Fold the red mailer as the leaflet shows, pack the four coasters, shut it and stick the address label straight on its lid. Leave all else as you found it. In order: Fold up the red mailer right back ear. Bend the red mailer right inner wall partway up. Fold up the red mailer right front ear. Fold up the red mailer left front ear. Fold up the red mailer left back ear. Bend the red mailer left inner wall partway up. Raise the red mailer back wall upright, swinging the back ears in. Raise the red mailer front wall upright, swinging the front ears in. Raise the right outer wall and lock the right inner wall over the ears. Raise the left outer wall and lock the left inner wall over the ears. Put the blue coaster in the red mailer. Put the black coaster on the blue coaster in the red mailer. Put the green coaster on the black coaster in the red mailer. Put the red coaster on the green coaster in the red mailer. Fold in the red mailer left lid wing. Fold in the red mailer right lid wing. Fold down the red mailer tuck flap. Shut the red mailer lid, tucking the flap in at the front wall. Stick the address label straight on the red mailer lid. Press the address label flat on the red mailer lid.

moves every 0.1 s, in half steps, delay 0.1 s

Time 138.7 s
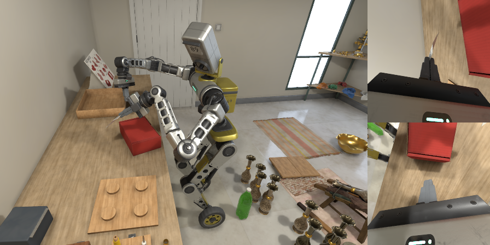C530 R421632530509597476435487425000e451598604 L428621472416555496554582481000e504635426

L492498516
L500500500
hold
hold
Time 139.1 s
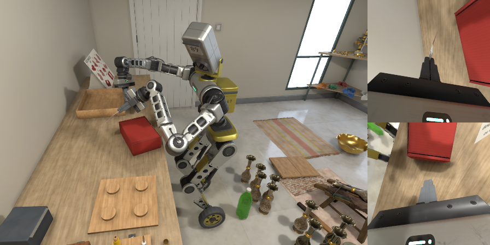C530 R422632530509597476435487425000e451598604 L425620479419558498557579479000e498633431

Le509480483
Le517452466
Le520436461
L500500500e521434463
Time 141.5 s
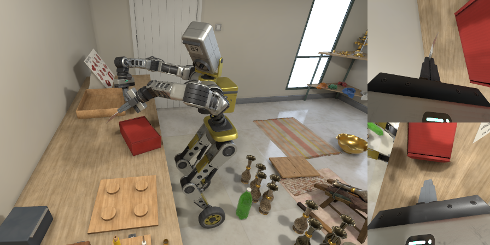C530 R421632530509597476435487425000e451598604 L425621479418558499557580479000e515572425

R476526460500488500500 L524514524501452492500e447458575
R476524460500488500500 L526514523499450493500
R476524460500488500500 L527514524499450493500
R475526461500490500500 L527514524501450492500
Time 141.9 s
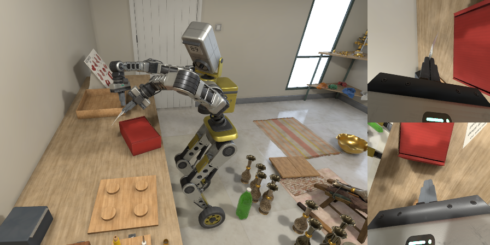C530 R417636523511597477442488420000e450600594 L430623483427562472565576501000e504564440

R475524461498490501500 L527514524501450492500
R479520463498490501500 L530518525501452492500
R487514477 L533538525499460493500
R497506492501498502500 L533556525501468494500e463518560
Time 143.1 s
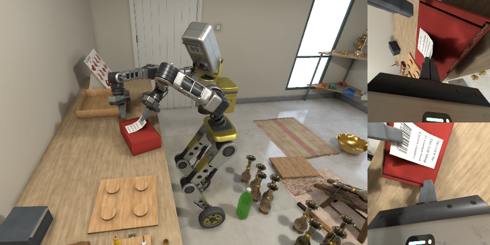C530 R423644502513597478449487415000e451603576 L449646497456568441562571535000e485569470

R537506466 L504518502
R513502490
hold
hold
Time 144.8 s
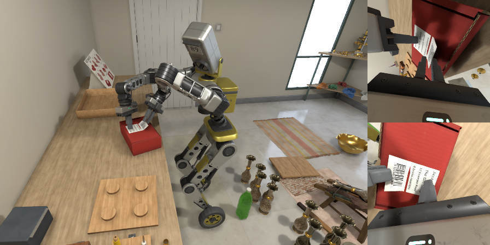C530 R434652488513597477448487416000e453606567 L455646497456569443564569534014e485569470

R498508501 L549458433508520484500
R501498502 L533462415508518484500e583482376
R508488507 L521466407504512486500e589498381
R531486519 L514468405503508488500e593514388
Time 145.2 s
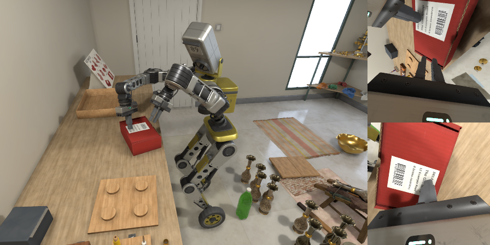C530 R434652488513597478448487415000e453606567 L464637482456577453575560527014e499563448

R548496528 L510470403503506488500e596528396
R537514521 L510470403504506489500e599540409
R517524509 L510470403504506489500e599548422
R504518502 L509468401501506489500
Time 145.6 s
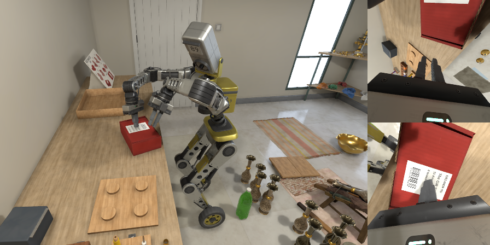C530 R442652492512597477448487416000e451606575 L467630461461582458581552525014e520569425

R503510500 L509470409501506489500
R505498503 L506484444
R513488507 L501496482499502498500
R533488520 L499498498
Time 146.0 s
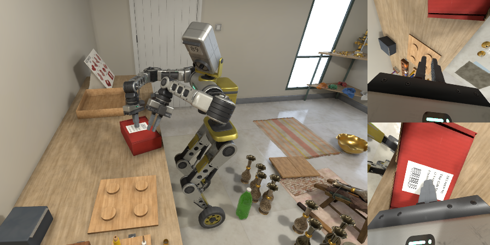C530 R443652493512597478448487415000e451607575 L468626446464585460585547523014e536580414

R548496528
R536512520
R516524508
R503518500
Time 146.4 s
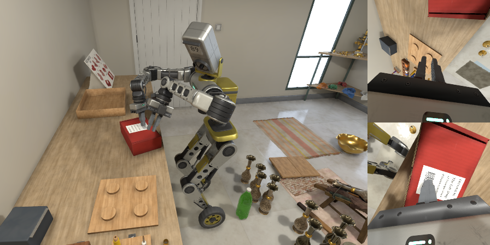C530 R450653497512597477448487416000e450607581 L468625446464584460585547523014e536580414

R500506503502500499510
R492474512502500499507
R480442526502500499506
R464430544
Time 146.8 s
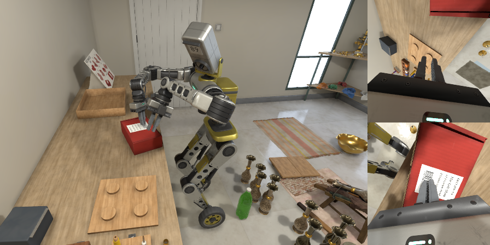C530 R449649499513597478448487416004e450606582 L468626445464584460585547523014e536580414

R450444560500500500519
R444452568
R442452569500500500512
R444454568
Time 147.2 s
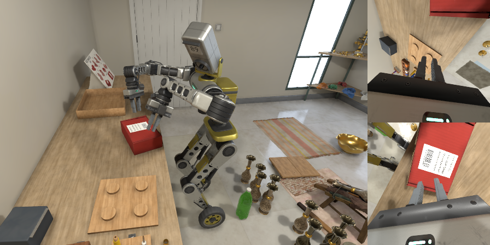C530 R438636512513597477448487416039e450601591 L468626446464584460585547522014e536580414

R448458564
R468474540
hold
hold
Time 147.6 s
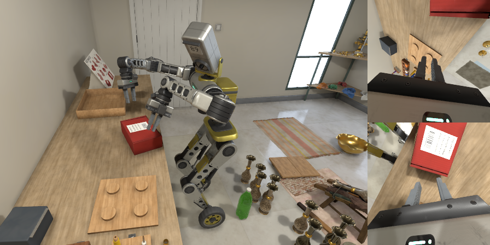C530 R430629523513597477448487416040e451598598 L468625446464584460585547523014e536580414

hold
R500500500
hold
L498500501
L498498501
hold
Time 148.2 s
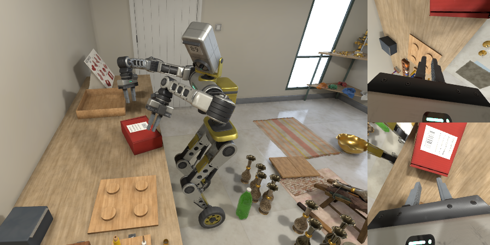C530 R430629523513597478448487416040e451597598 L468626446464584460585547523014e536580414

hold
hold
hold
hold
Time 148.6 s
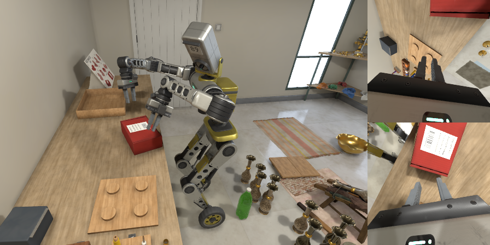C530 R430629523513597478448487416040e451597598 L468625446464584460585547523014e536579414

hold
hold
hold
hold
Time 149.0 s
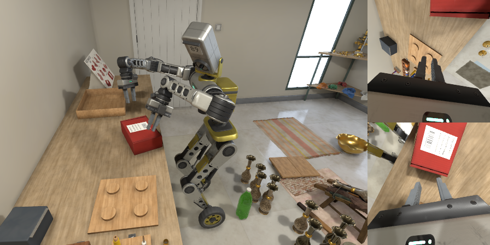C530 R430629523513597478448487416040e451597598 L468625446464584460585547523014e536579414

done
